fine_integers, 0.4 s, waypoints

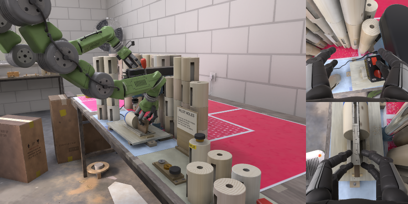R 638 -60 103, 13 49 -86, 97 -25 0, 20, tips 18 -19 145, 18 17 146, -18 17 146, -18 -17 145. L 783 162 354, 59 -26 -77, -41 -91 0, 104, tips 18 60 146, 18 -60 147, -18 -60 146, -18 60 146. Base. Camera -153 -965 466, 67 71 -22, 72 -69 -2
63756,-5992,10311,-21787,-16921,-5930,2002,1836,-1858,14549,1842,1744,14569,-1842,1743,14563,-1842,-1733,14546,78298,16151,35393,27621,-5918,10076,10357,1840,5966,14644,1842,-5991,14679,-1842,-6006,14626,-1842,6020,14640,0,0,0

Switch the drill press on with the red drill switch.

61971,-9533,17559,-20996,-16674,-7668,3409,1836,-2442,14591,1842,2571,14630,-1842,2571,14624,-1842,-2492,14670,78232,16115,35427,27628,-5927,10081,10420,1840,5973,14643,1842,-6057,14658,-1842,-6061,14695,-1842,6058,14584,-8,-13,-2
